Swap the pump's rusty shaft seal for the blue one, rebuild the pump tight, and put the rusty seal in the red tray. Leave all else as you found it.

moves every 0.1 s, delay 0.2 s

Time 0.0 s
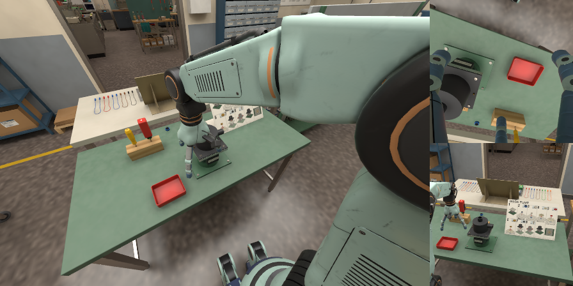C546 R484597330500600499405499468142t500418647i571541647m429541647e540510268

hold
R500498500
R500491500e500492500
R500483501e500483500
R500477502e500478500
R500473501500500500500e501478499
R499474500e500477499
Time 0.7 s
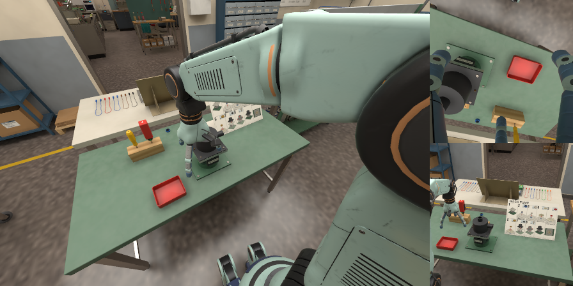C546 R484596330499600499405499468142t500418647i571541647m429541647e540511268

R499477500e500476500
R500480501500500500500e499476500
R500480501e499476500
R500480500e499476500
R500481500e499476500
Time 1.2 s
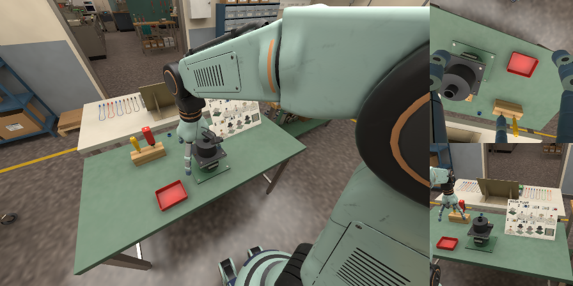C546 R484595331499600500405499468142t500418647i571541647m429541647e540511268

R500484500e498476501
R500491499e497479502
R500499499
R501502498499500500500
hold
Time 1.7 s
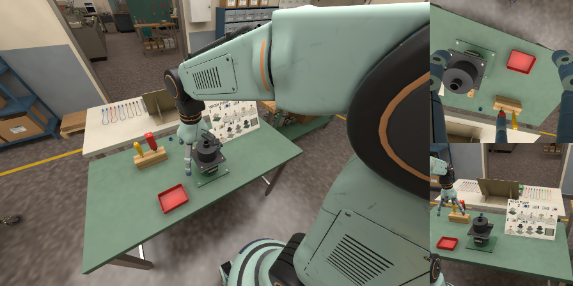C546 R483598332499600500405499468142t500418647i571541647m429541647e539509269

hold
hold
hold
B504503500
B508508500
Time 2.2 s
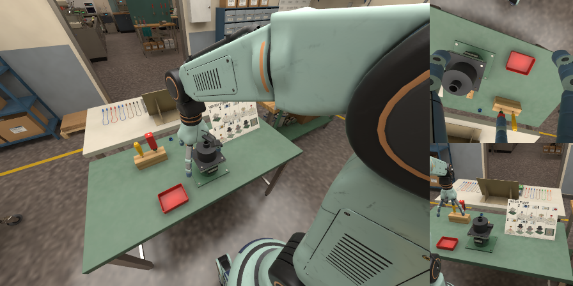C546 R484598331499600499405499468142t500418647i571541647m429541647e538509270

R498500501 B513513500
B518518500
B522523500
B526527500
B529529500
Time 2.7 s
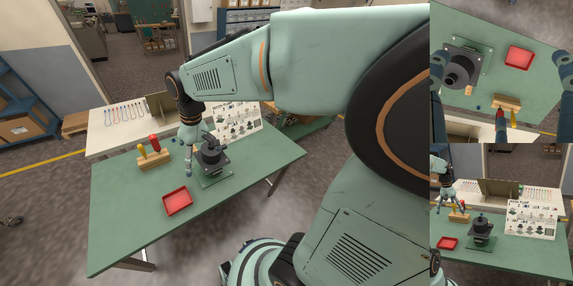C546 R484598331499600499405499468142t500418647i571541647m429541647e540509269

B531532500
B534534500
B536536500
B536537500
B536537499
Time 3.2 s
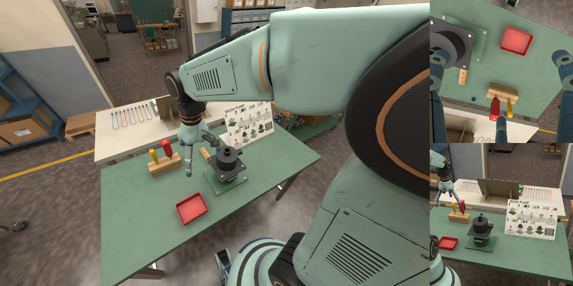C546 R484598331499600499405499468142t500418647i571541647m429541647e541509269

B536537499
B534535500
B533533500
B531531500
B527528500
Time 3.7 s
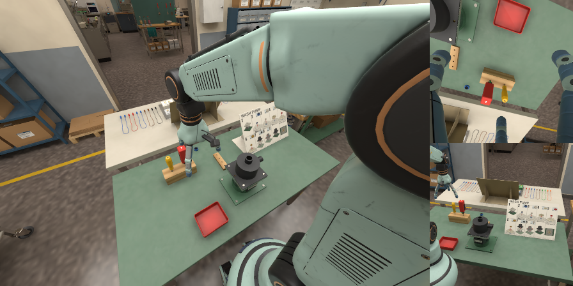C546 R484598331499600499405499468142t500418647i571541647m429541647e541509269

B524524500
B520520500
B515516500
B511511500
B506506500
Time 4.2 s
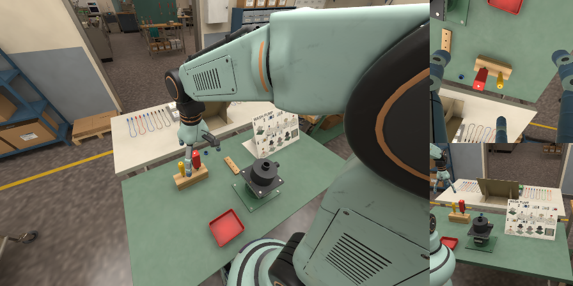C546 R484598331499600499405499468142t500418647i571541647m429541647e540509269

hold
hold
hold
hold
hold
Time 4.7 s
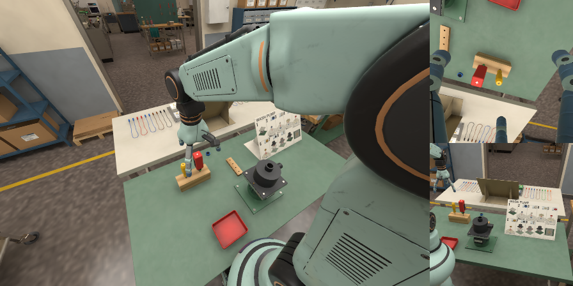C546 R484598331499600499405499468142t500418647i571541647m429541647e538509270

R499504509500499500500t500511500i491495500m509495500
R498509519501498499500t500512500i490494500m510494500
R495515531501497499500t500511500i491495500m509495500
R493519540500496500500t500507499i491495499m509495499
R493523545500495500500t500506500i491495500m509495500
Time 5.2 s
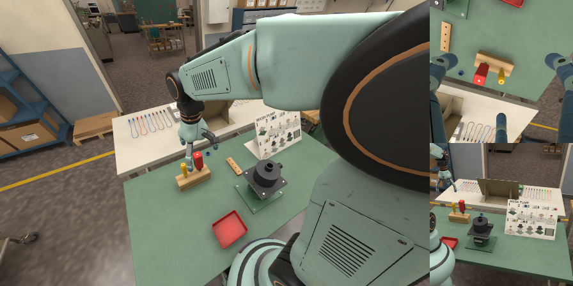C546 R483600337500600500406500466126t500429647i562536647m438536647e536510273

R494524545501494500500t500505500i491495500m509495500
R495528541501493500500t500506500i490494500m510494500
R495534535501494500500t500507500i490494500m510494500
R496540526501495500500t500508500i490494500m510494500
R497543517501496501500t500508500i496498500m504498500
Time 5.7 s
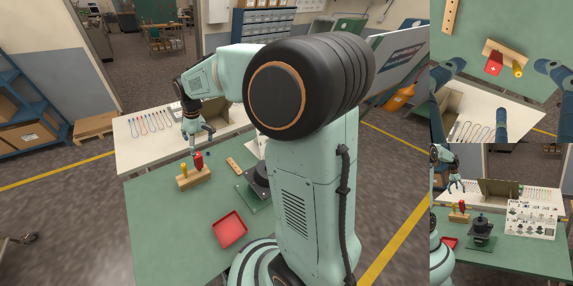C546 R479614360500600499410500456099t500438647i548528647m452528647e525518292

R498535508501497501500t500508500i496498500m504498500
R500524503501498500500t500508500
R501512500t500501500i494497499m506497499
Rt500518497i473485492m527485492
Rt500508499i491495499m509495499
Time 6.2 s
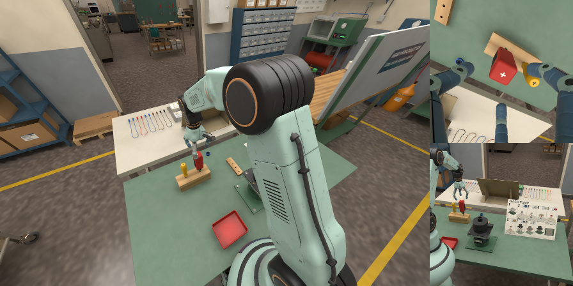C546 R478631366500600500413500451079t500451647i541524647m459524647e519526303

R499500500t500501500i506503501m494503501
hold
hold
R501508501
R501518501
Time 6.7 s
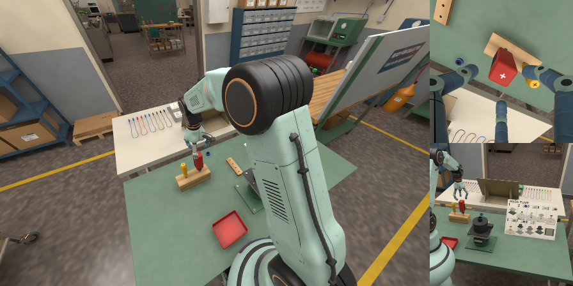C546 R478632366500600500413500451070t500456646i537521646m463521646e519527303

R501530501
R500538500
R500542500
R500542500
R500536500
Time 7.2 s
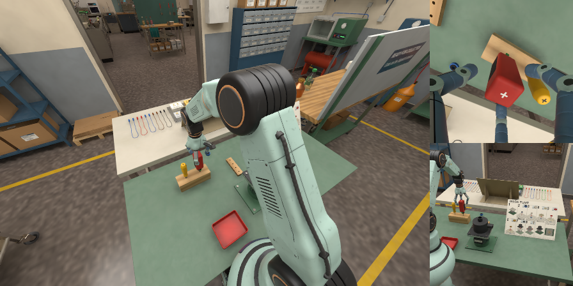C546 R478644366500600500413500451074t500455646i539522646m461522646e517531307

R500527500
R500518500
R500512500
R500508499
hold
